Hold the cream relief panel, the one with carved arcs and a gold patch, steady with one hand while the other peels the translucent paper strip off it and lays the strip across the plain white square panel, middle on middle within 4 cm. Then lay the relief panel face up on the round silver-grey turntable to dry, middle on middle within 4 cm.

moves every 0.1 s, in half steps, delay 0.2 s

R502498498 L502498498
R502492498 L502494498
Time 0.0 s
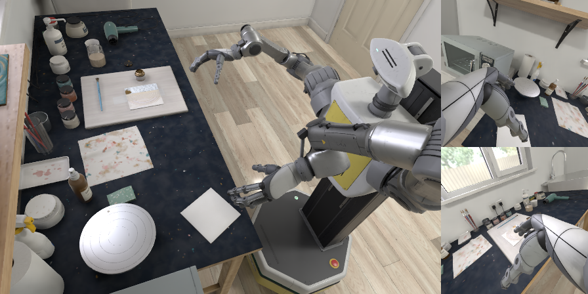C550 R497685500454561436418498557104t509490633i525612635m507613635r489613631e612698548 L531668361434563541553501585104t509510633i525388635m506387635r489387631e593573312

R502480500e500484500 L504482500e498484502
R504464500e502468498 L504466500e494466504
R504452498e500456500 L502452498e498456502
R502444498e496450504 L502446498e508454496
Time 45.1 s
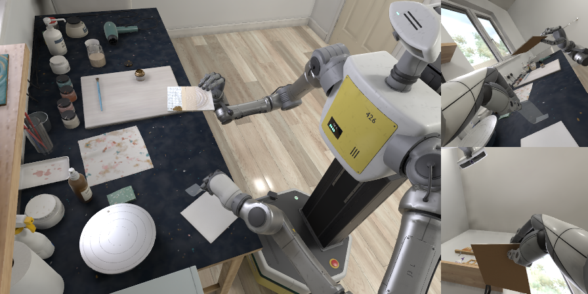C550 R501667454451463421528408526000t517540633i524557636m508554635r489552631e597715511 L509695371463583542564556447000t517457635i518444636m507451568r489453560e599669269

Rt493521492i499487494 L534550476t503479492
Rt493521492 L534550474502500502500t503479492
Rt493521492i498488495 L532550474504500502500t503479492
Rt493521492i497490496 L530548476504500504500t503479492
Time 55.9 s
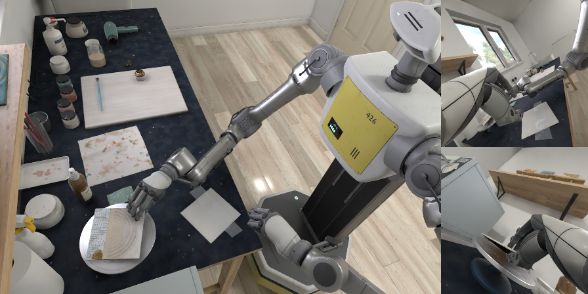C550 R455709351451556433473417451010t516532634i525559635m506558635r489556631e544711461 L543691343457577547560563450019t515474634i516424635m507453580r489457571e648659256

R510502514m500502500r500505501
R514500520i500498501m500499501
R518498524t500501500
R518498526
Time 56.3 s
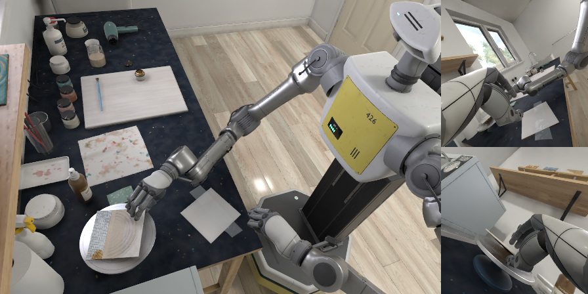C550 R456710353452559434471419449025t515528634i525569635m506569635r489568631e544710464 L543691342457577547560563450019t515474634i516424635m507453580r489457571e648659256

R518496528t500502500
R520494528
R524490532
R524482536500500500500t500502501
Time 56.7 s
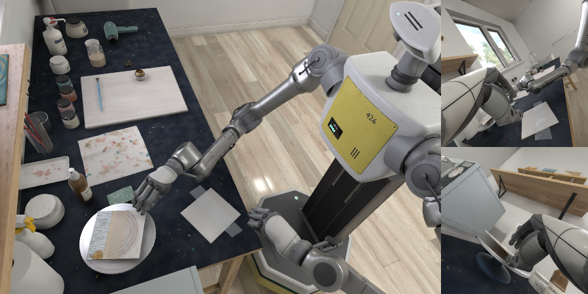C550 R460710358452559434471419449023t515529634i525568636m506568636r489569632e546712469 L543691343457577547560563450019t515474634i516424635m507453580r489457571e648659256

R521472542502502498500t500503501
R515460546504506494500
R501448550506510490500t500503500
R487438552510514486500
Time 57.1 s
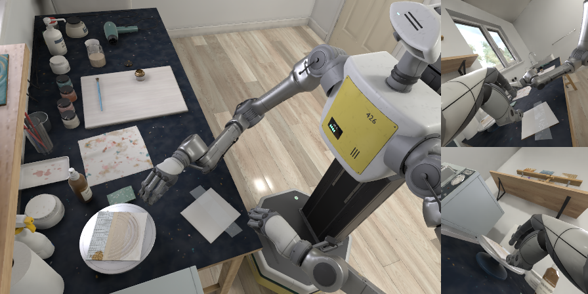C550 R465707365452559435470420448021t515531635i525568636m506568636r489569632e549712478 L543691343457577547560563450019t515474634i516424635m507453580r489457571e648659256

R475432552514516484500
R469428554514518484500
R469430552514520484500
R473434548514518484500e444428531
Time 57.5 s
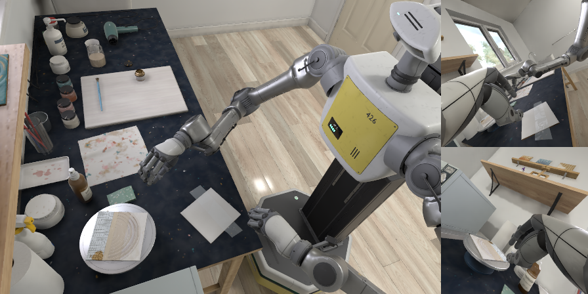C550 R462695376453568444458427446018t516533635i525568636m506568636r489569632e542704488 L543691343457577547560563450019t515474634i516424635m507453580r489457571e648659256

R479446540512514488500
R486464528508510492500
R492482514
R498490504502502498500
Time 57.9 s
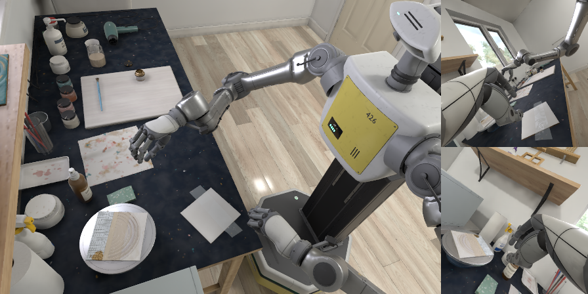C550 R456682387454578457443438446018t516534635i525568636m506568636r489569632e532690495 L542691343457577547560563450019t515474634i516424635m507453580r489457571e648659256

hold
R502498502
hold
hold
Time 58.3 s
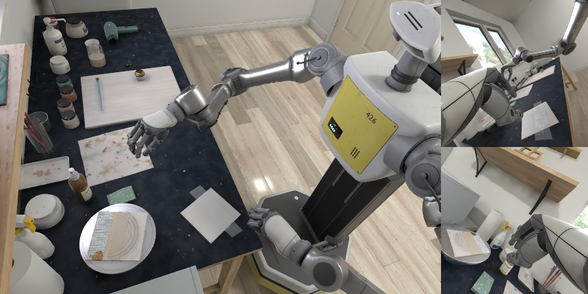C550 R455680389455580460440440447018t516534635i525568636m506568636r489569632e530687496 L542691343457577547560563450019t515474634i516424635m507453580r489457571e648659256

hold
R500500502
hold
R500498504
hold
R502498502
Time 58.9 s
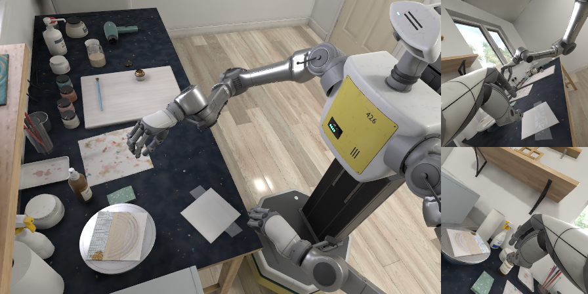C550 R454680389455580460440440447018t516534635i525568636m506568636r489569632e530687496 L542691343457577547560563450019t515474634i516424635m507453580r489457571e648659256

hold
hold
hold
hold
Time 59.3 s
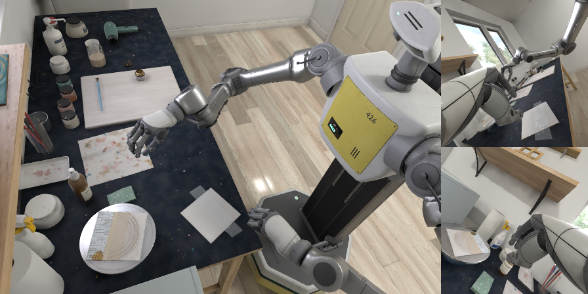C550 R454680389455580460440440447018t516534635i525568636m506568636r489569632e530687496 L542691343457577547560563450019t515474634i516424635m507453580r489457571e648659256

hold
hold
hold
hold
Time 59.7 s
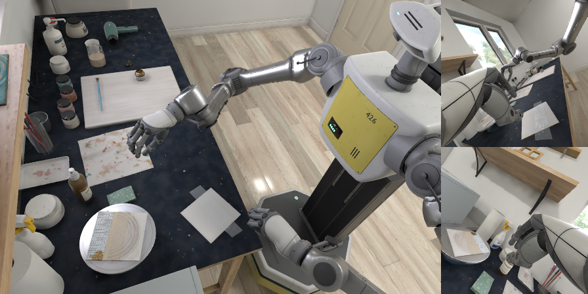C550 R454680389455580460440440447018t516534635i525568636m506568636r489569632e530687496 L542691343457577547560563450019t515474634i516424635m507453580r489457571e648659256

done
